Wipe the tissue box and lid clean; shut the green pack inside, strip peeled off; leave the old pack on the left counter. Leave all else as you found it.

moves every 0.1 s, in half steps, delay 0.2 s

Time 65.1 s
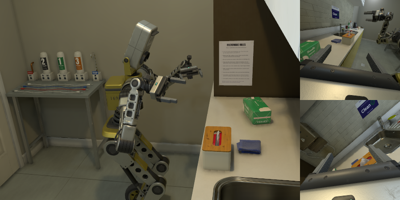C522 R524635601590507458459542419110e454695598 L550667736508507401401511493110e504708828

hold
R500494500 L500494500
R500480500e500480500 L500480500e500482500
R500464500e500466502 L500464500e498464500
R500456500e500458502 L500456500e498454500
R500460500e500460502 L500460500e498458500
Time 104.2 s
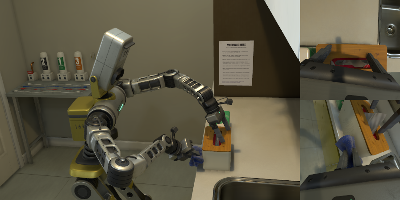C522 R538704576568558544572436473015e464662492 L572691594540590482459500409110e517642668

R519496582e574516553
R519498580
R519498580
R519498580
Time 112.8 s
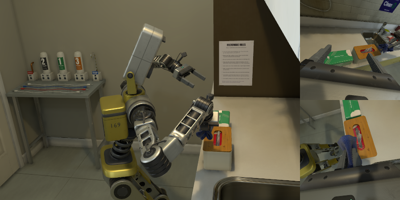C522 R546669573514577563598500478015e491653491 L550646655573542447441500419110e477643745

R500500500
hold
hold
R501534498500498500500
R501566498500496500500
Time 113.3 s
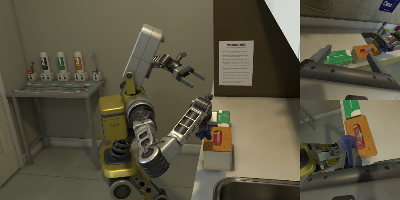C522 R546669573514577563598500478015e491653491 L550646655573542447441500419110e477643745

R499566496
R500550498
R500544500
R501540506
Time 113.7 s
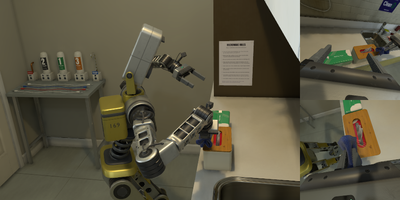C522 R546680572513576563598500479015e486654490 L550646655573542447441500419110e477643745

R506526534
R513510565
R517504582
R518502586
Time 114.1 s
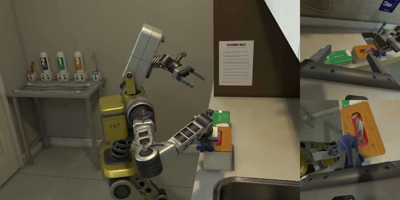C522 R547687577513577563598500479015e493653491 L550646655573542447441500419110e477643745

R516502587
R516502585
R518502584e593492548
R518502586e593488556
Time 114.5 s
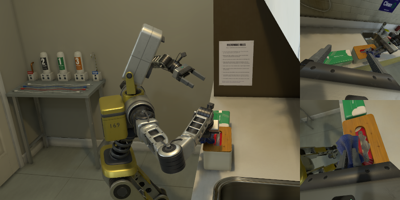C522 R551687594513577563598500480015e513653497 L550646655573542447441500419110e477643745

R518502586
R515502573500500500500
R503502514
R490502449
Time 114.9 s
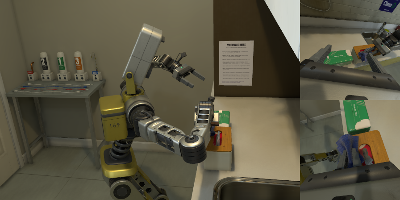C522 R554687612513577563598500480015e531651509 L550646655573542447441500419110e477643745

R482504412
R480504406
R481502408
R481502408
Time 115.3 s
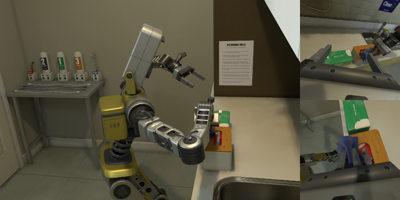C522 R552687602514576564598500479015e516653498 L550646655573542447441500419110e477643745

R478504407
R481504408
R493502415497500497500
R512502427495500489500
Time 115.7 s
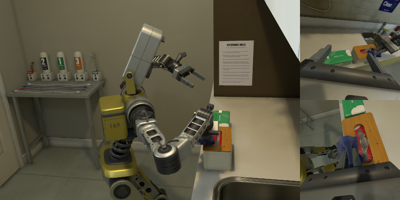C522 R548687583514576563598500479015e494653491 L550646655573542447441500419110e477643745

R542502449493498477500e474506496
R568500468493498469500e506506499
R583500479491500463500e518502500
R583498487491500461500e523498501
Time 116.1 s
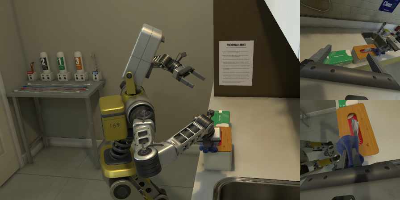C522 R553687570522576561597488480015e487654490 L550646655573542447441500419110e477643745

R567498513493500469500
R551500544495502481500
R535500570498502490500
R524500585
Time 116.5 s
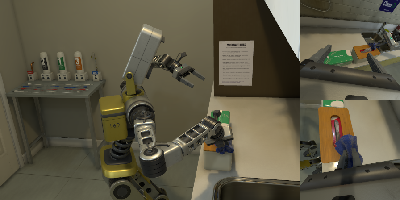C522 R568686570539572558592466481015e495653491 L550646655573542447441500419110e477643745

R521500590
R521500590e591494538 Le500500500
R518500588
R518500588
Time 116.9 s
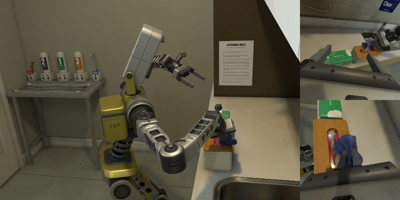C522 R574686588541571557591463481015e515653498 L550646655573542447441500419110e477643745

R519502590
R518500578
R504500516
R490500447
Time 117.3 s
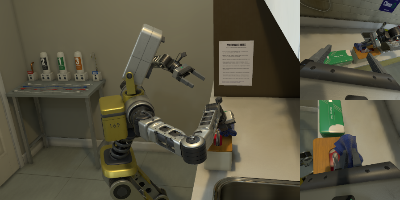C522 R578686607541571557591463481015e532652509 L550646655573542447441500419110e477643745

R481500410
R481502408
R482502412
R482500412
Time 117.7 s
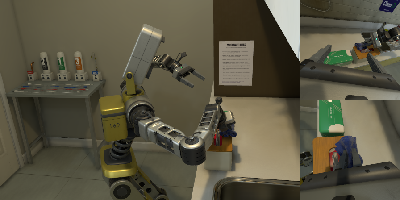C522 R575686596541571557591463481015e518653499 L550646655573542447441500419110e477643745

R483500409
R483500409
R484488413
R486472421
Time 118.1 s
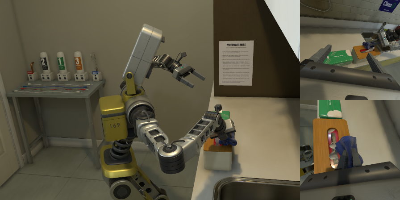C522 R571686577541571557591463481015e498653492 L550646655573542447441500419110e477643745

R503452450499500502500
R524446486498500509500
R547470532497500515500
R561500568496502519500
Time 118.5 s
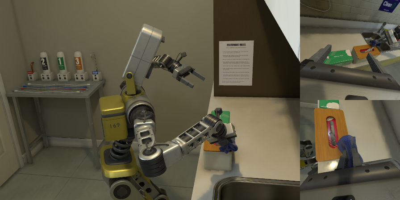C522 R570679564540572557592465481015e493653491 L550646655573542447441500419110e477643745

R567514585496504519500e626490549
R568516587498504519500e616484557
R565516585498504519500
R565518585496504519500
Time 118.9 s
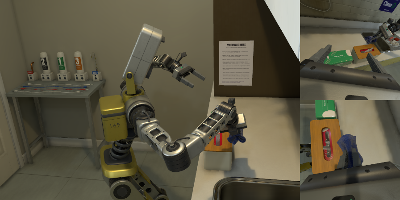C522 R583678578530578555595478480015e519651500 L550646655573542447441500419110e477643745

R566518587497504521500
R563524584499504521500
R556538571498502517500
R544554557499502515500
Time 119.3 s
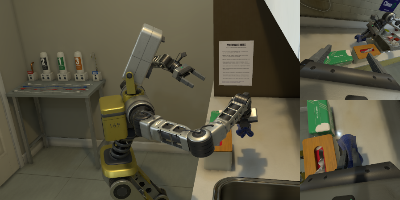C522 R597682596518583553597492479014e540649518 L550646655573542447441500419110e477643745

R529566536500502508500
R517570519
R506572507
R502572501
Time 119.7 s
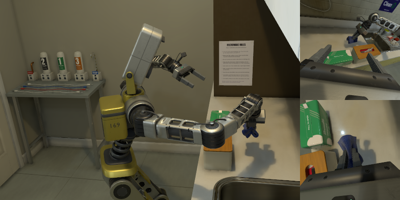C522 R605694607512585552597500478014e547654529 L550646655573542447441500419110e477643745

R500572500
R500568498
R500544498e500510502
hold
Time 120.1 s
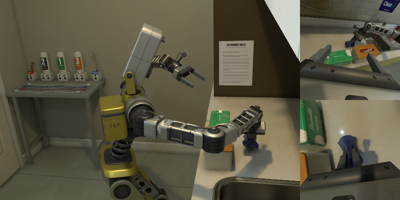C522 R606707608512585552597500478014e547659529 L550646655573542447441500419110e477643745

hold
hold
hold
R498502500500500502540
R500502500500500502540
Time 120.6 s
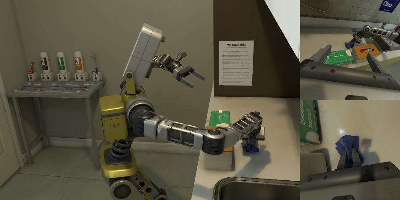C522 R606712607512585552597499478014e547660529 L550646655573542447441500419110e477643745

R500502500498500500539
hold
R498500500500500500500
R500500500
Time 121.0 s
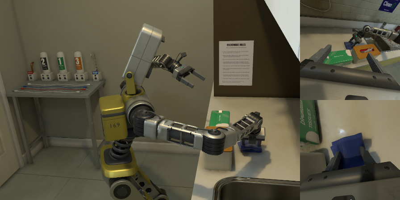C522 R606713607512585552597500477060e547660529 L550646655573542447441500419110e477643745

R500494500
R500456502
R500414500
R490394492
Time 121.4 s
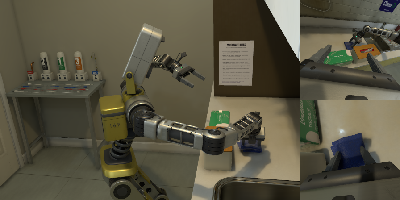C522 R605712607512585551597500477060e547659529 L550646655573542447441500419110e477643745

R476398483
R456412469
R439426459498498500500
R427440451
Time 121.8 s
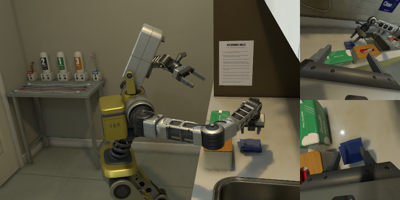C522 R602690605512585552597500477060e544651524 L550646655573542447441500419110e477643745

R420448449499496502500
R417456445
R417458443499498502500
R417458443498498500500
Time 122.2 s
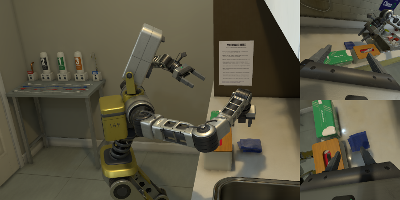C522 R586677595511585551598500479060e533648511 L550646655573542447441500419110e477643745

R417456443498496500500
R417458443499496502500
R422462448
R450476469499498502500
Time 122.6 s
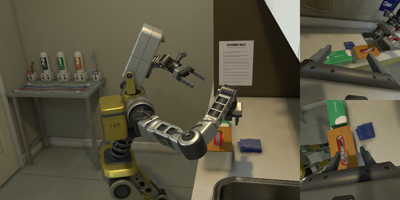C522 R569668582511586550598499480060e520647501 L550646655573542447441500419110e477643745

hold
R500500500
hold
hold
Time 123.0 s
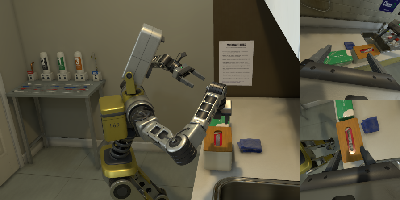C522 R560664577510586549598500481060e515647498 L550646655573542447441500419110e477643745

hold
hold
R500500500500500500460
R500500500500500500460
R500500500500500500460
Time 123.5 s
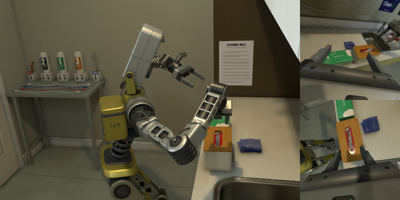C522 R560664577509587549598500481055e515647498 L550646655573542447441500419110e477643745

R500500500500500500484
hold
hold
R500524500
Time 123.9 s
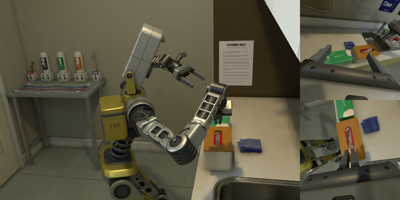C522 R560664577509587549598500481007e515647498 L550646655573542447441500419110e477643745

R500568500
R499596502
R499598504500502500500
R500580508
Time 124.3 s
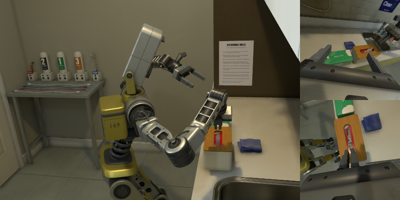C522 R560676577509587549598500481007e512650496 L550646655573542447441500419110e477643745

R501556514
R504540518
R505536519e514498505 Le500502500
R502528516
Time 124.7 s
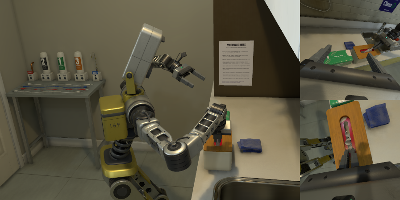C522 R560690580509587549598500481007e512653496 L550646655573542447441500419110e477643745

hold
hold
hold
hold
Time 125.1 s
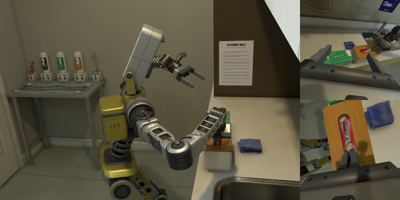C522 R561693582509587549598500481007e513652497 L550646655573542447441500419110e477643745

R500500500500500500525
hold
R500500500
hold
hold
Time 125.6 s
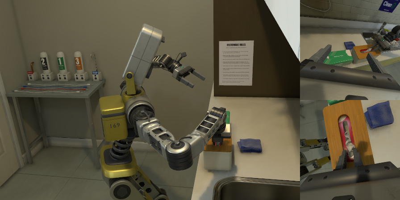C522 R561693582510587549598500481020e513652497 L550646655573542447441500419110e477643745

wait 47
R500492500
R500454500
R505416505
R520412526
R538432549
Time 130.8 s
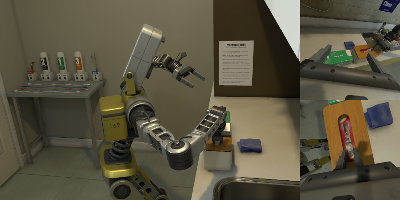C522 R561687582510587549598500481020e514651498 L550646655573542447441500419110e477643745

R555464569500502500500
R564490582
R567506585
R569508585e569484574
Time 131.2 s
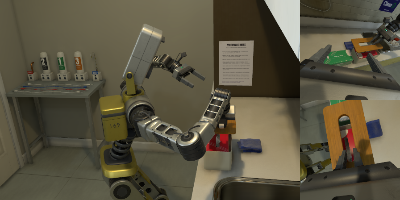C522 R570675593510587549598500480020e531646509 L550646655573542447441500419110e477643745

R569506585
R569504586501502498500
R568506587
R569506585500504498500
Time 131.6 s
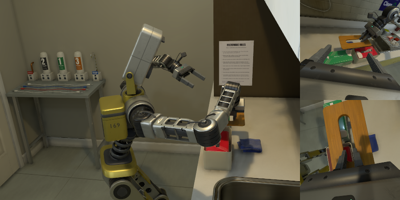C522 R584676611510587549598501480020e545644526 L550646655573542447441500419110e477643745

R569506585
R569508585
R569512585
R568520581501502498500
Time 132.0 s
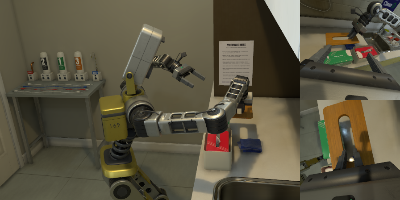C522 R598677630510587548598500478020e553643548 L550646655573542447441500419110e477643745

R551548560
R533580535
R518602514
R507608504
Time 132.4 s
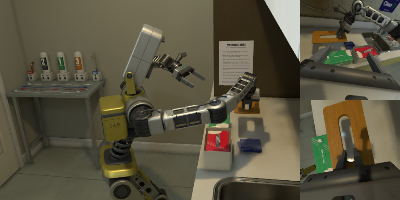C522 R610684645511587548597500477020e556648566 L550646655573542447441500419110e477643745

R500608500
R500600498
R501578498
R500552498
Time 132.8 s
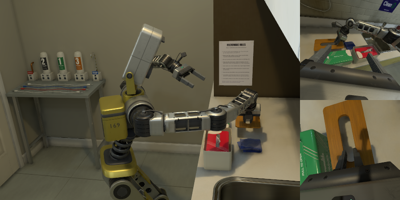C522 R611707646511587548597500477020e556659567 L550646655573542447441500419110e477643745

R500526498
hold
R500502500
hold
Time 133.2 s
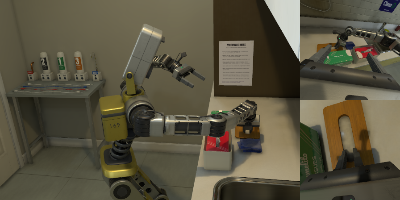C522 R611716646512587548597500477020e556663567 L550646655573542447441500419110e477643745

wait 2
R500502500500500500490
R500502500500500500490
R502502500500500500491
R502502500
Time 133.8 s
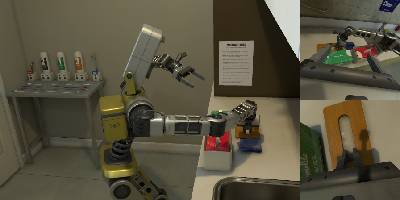C522 R611716646511587549597500477010e556663567 L550646655573542447441500419110e477643745

hold
hold
R500478500
R500436498
R491406490500500500503
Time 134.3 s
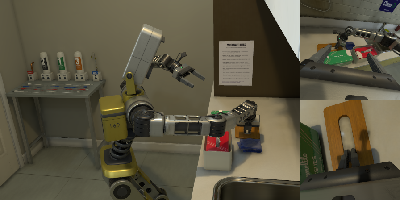C522 R611716646511587548597500477009e556662567 L550646655573542447441500419110e477643745

R474406469500500500503
R458422450500500500497e496456423
R446440435e486460403
R438454428500498502500
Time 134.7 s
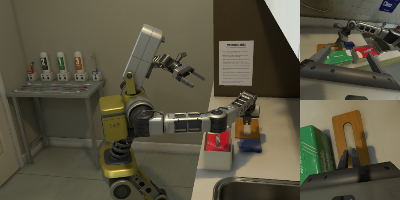C522 R608698641512587548597499477009e556652556 L550646655573542447441500419110e477643745

R433462423
R433462423500498502500
R433462423
R435464423
